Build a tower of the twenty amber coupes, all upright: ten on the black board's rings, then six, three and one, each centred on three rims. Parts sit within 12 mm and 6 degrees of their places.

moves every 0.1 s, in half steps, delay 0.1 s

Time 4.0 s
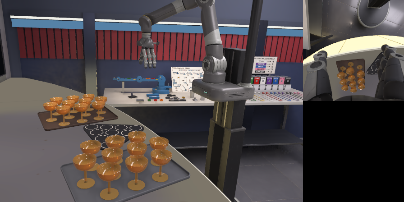C517 R493560676500600500537500407152t500408676i530590678m500590678r470590678e581458646

hold
B500500498
B500500493
B500500485
B500500477
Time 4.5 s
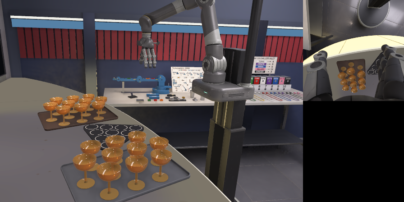C517 R494560678500600500535500406152t500408676i530590678m500590678r470590678e582458647

R501500502 B500500470
B500500464
B500500457
B500500451
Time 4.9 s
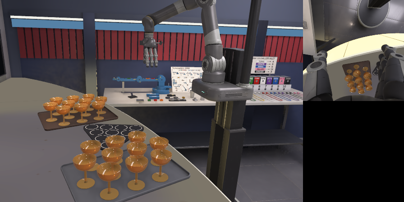C517 R500560691500600500525500403152t500408676i530590678m500590678r470590678e584458650

R501500502 B500500445
B500500440
B500500435
B500500431
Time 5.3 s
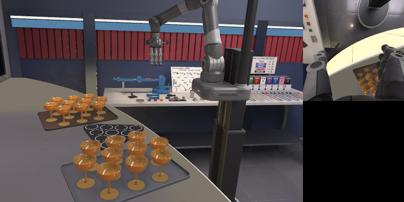C517 R513560711500600500507500400152t500408676i530590678m500590678r470590678e588458655

B500500427
B500500424
R501500502 B500500421
B500500419
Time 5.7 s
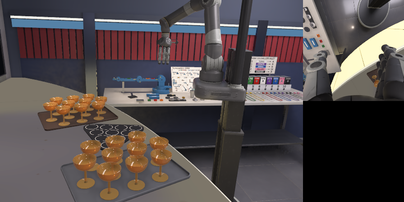C517 R535560732500600500483500401152t500408676i530590678m500590678r470590678e594458660

B500500418
B500500418
B500500418
B500500419
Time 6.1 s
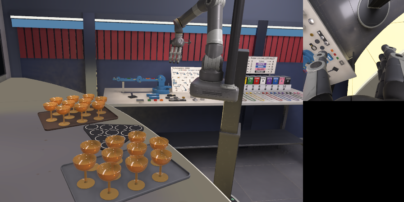C517 R563560749500600500459500409152t500408676i530590678m500590678r470590678e603458664

B500500420
B500500423
B500500425
B500500429
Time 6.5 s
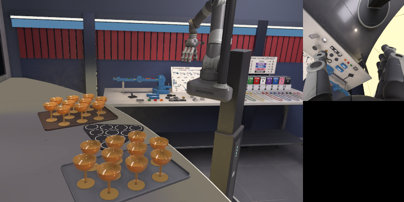C517 R593560757500600500438500421152t500408676i530590678m500590678r470590678e611458666

B500500433
B500500438
B500500442
R497500500 B500500448
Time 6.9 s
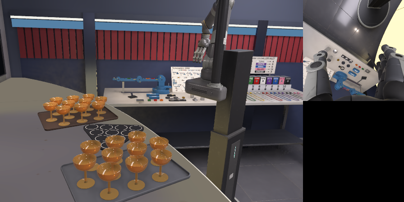C517 R618560759500600500424500435152t500408676i530590678m500590678r470590678e618458665

B500500455
B500500461
B500500467
B500500474
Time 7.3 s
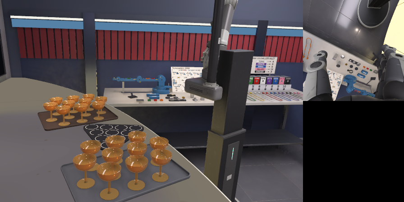C517 R634560757500600500417500445152t500408676i530590678m500590678r470590678e622458664

B500500482
R497500500 B500500489
B499500496
B494500499
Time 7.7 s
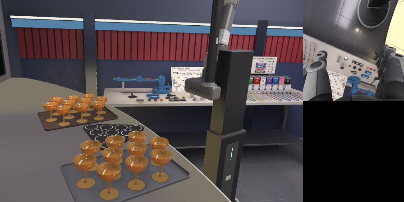C517 R638560756500600500415500448152t500408676i530590678m500590678r470590678e624458664

B484500499
B474500498
B464500497
B456500495
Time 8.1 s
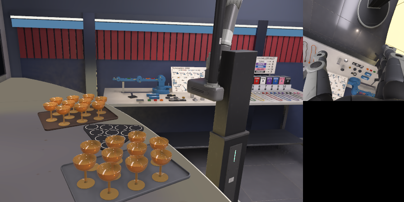C517 R645560747500600500414500449152t500408676i530590678m500590678r470590678e629458655

B448500494
B442500493
B438501492
B435501492
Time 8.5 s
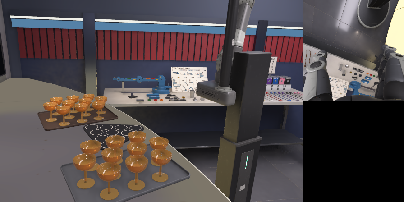C517 R660560725500600500413500451152t500408676i530590678m500590678r470590678e643458633

B434500494
B435500494
B437501492
B441501492
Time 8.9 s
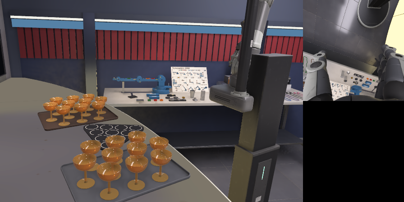C517 R677560698500600500412500452152t500408676i530590678m500590678r470590678e658458607

B447500495
R497500502 B454500497
B463500496
B472500496
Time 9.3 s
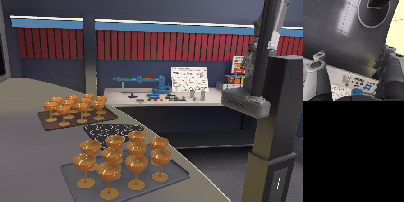C517 R688559680500600500411500454152t500408676i530590678m500590678r470590678e668458589

B482500498
B492500499
hold
hold
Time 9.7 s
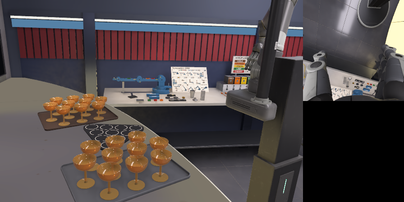C517 R691560675500600500411500454152t500408676i530590678m500590678r470590678e670458584

hold
hold
hold
hold
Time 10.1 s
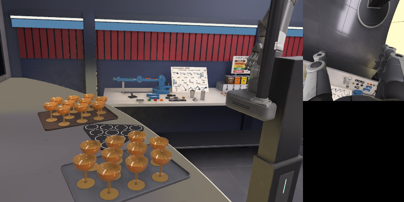C517 R691560675500600500411500454152t500408676i530590678m500590678r470590678e670458585

hold
R499500498
R494500499
R487500500498502501500
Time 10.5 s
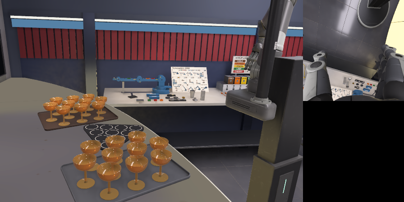C517 R691560675500600500411500454152t500408676i530590678m500590678r470590678e670458585

R482500499500506503500
R478502497500506503500
R472502496498508504500
R465502497498510504500
